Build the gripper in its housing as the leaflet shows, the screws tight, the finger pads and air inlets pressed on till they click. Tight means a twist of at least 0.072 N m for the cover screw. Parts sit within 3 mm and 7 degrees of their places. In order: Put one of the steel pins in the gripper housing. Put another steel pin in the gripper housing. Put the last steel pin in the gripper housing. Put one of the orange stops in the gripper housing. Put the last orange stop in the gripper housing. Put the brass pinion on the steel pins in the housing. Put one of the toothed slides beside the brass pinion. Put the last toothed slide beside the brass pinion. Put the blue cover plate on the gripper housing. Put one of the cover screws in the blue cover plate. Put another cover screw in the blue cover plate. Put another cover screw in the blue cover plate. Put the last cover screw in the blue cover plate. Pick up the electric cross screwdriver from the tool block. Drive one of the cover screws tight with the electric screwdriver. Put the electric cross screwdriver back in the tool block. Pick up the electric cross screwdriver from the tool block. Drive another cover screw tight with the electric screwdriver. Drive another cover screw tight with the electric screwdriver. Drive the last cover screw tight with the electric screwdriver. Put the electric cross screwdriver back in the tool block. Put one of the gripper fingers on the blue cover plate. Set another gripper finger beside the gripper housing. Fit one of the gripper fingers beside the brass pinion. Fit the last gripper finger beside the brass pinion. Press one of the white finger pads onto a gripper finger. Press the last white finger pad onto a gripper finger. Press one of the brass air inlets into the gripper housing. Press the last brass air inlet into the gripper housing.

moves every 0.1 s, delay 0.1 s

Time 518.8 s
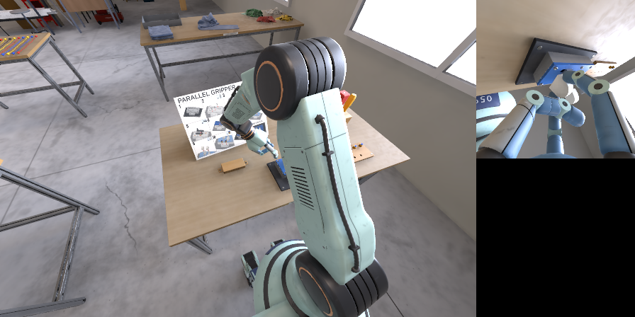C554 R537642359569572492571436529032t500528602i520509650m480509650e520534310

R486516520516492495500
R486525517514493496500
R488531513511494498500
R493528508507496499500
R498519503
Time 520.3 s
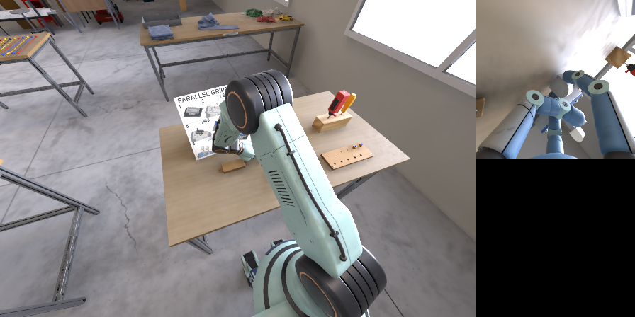C554 R530661370575563523560422519032t500528602i520509650m480509650e508549318

hold
hold
hold
Ri505503500m495503500
Ri504502499m496502499
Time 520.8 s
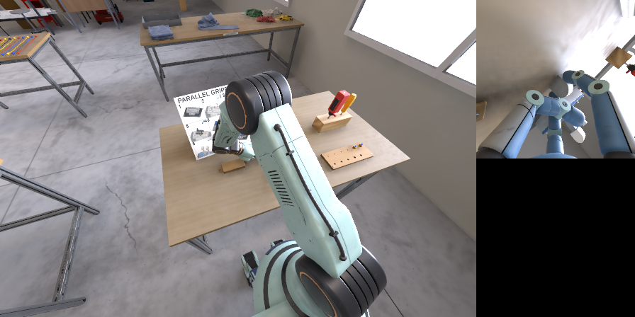C554 R530662370575563522560422519032t500528602i520509650m480509650e508549318

hold
Ri504503499m496503499
Ri503503499m497503499
Ri503504499m497504499
hold
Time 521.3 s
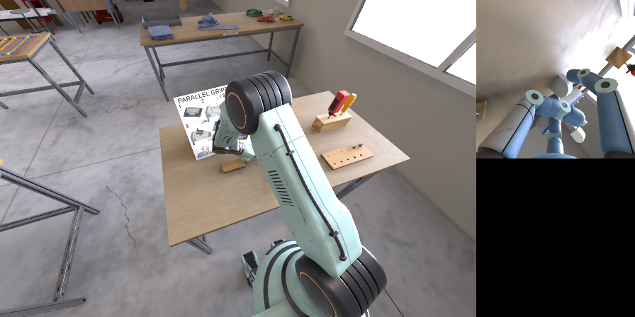C554 R530662370575563522560422519041t500528602i525513648m474513648e508549318

Ri501502499m499502499
Rm500501499
hold
Rm500500499
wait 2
R500494500
R501488500
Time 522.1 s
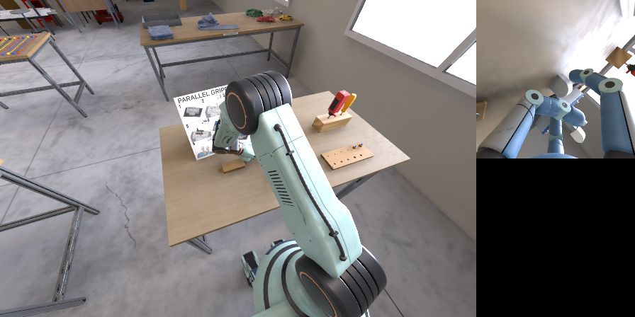C554 R530662370575563522560422519043t500528602i526515647m474515647e508549318

R502482498500504502500
R505480496501509505500
R509482492503516510500
R511486489505524515500
R510489489506529518500
